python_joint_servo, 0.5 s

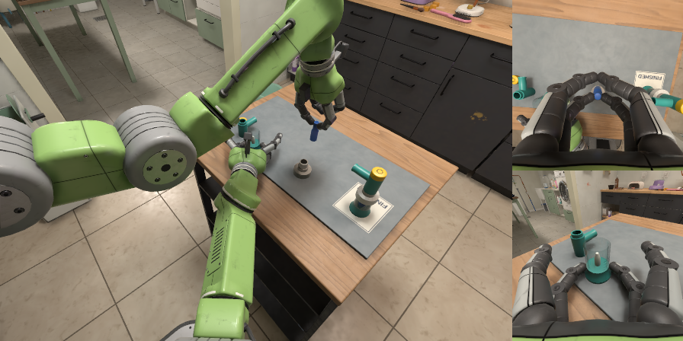R joints -48 21 -4 65 -51 -7 146, 557 297 46, 72 67 -21, 68 -73 -1, 126, tips 18 -75 147, 18 72 147, -18 26 150, -18 -27 150. L joints -7 10 53 60 41 -127 145, 640 152 169, 35 3 -94, 10 -100 0, 0, tips 18 6 146, 18 -7 146, -18 -11 147, -18 13 147. Torso joints 741. Base. Camera 211 -125 528, 43 51 -75, 76 -65 0
right.servo_j([-0.835, 0.366, -0.072, 1.131, -0.898, -0.122, 2.552])
right.gripper.move(0.126)
right.move_thumb(0.018, -0.075, 0.147)
right.move_index(0.018, 0.072, 0.147)
right.move_middle(-0.018, 0.026, 0.150)
right.move_ring(-0.018, -0.027, 0.150)
left.servo_j([-0.115, 0.166, 0.921, 1.041, 0.711, -2.210, 2.539])
left.gripper.move(0.000)
left.move_thumb(0.018, 0.006, 0.146)
left.move_index(0.018, -0.007, 0.146)
left.move_middle(-0.018, -0.011, 0.147)
left.move_ring(-0.018, 0.013, 0.147)
torso.move(0.741)
base.move(0.000, 0.000, 0.000)

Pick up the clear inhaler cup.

right.servo_j([-0.834, 0.365, -0.068, 1.128, -0.890, -0.122, 2.544])
right.move_middle(-0.018, 0.021, 0.149)
right.move_ring(-0.018, -0.021, 0.149)
left.servo_j([0.169, -0.048, 1.030, 1.210, 0.844, -2.329, 2.472])
left.gripper.move(0.001)
left.move_thumb(0.018, 0.004, 0.144)
left.move_index(0.018, -0.004, 0.145)
left.move_middle(-0.018, -0.004, 0.145)
left.move_ring(-0.018, 0.005, 0.145)
